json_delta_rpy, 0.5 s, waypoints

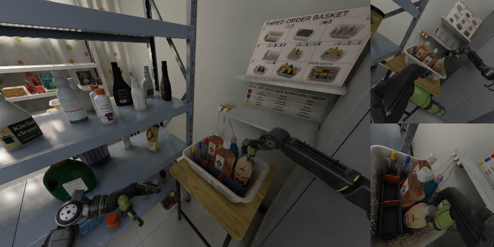R 544 -391 962, -1 -3 -100, 100 -6 0, 25, tips 15 26 124, 24 65 125, 6 66 126, -10 43 56, -22 42 51. L 356 82 985, -41 -87 -27, -90 43 -4, 94, tips 15 8 124, 20 -99 126, 4 -102 125, -12 -103 122, -28 -102 104. Base. Head -7 30. Camera 113 -13 1435, 86 -10 -50, -12 -99 0

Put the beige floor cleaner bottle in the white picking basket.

{"right": {"position": {"x": 1.8, "y": 4.8, "z": -30.4}, "rotation": {"roll": -1.1, "pitch": 0.8, "yaw": 0.0}, "grip": 0.11, "thumb": {"thumb_x": 0.8, "thumb_y": 19.7, "thumb_z": -5.9}, "index": {"index_x": -1.0, "index_y": -8.3, "index_z": -2.3}, "middle": {"middle_x": 0.2, "middle_y": -11.0, "middle_z": -4.1}, "ring": {"ring_x": -0.2, "ring_y": 0.3, "ring_z": -0.3}, "little": {"little_x": 0.6, "little_y": -0.8, "little_z": 0.3}}, "left": {"position": {"x": -0.2, "y": 0.1, "z": 0.0}, "rotation": {"roll": -0.1, "pitch": 0.0, "yaw": 0.0}, "thumb": {"thumb_x": 0.5, "thumb_y": 0.7, "thumb_z": 0.1}, "index": {"index_x": 0.1, "index_y": -3.1, "index_z": -0.6}, "middle": {"middle_x": -0.4, "middle_y": -0.9, "middle_z": 0.0}, "ring": {"ring_x": 0.1, "ring_y": 0.0, "ring_z": 0.0}, "little": {"little_x": 0.0, "little_y": 0.4, "little_z": 0.4}}, "base": {"forward": 0.0, "left": 0.1, "turn_left": 0.0}}
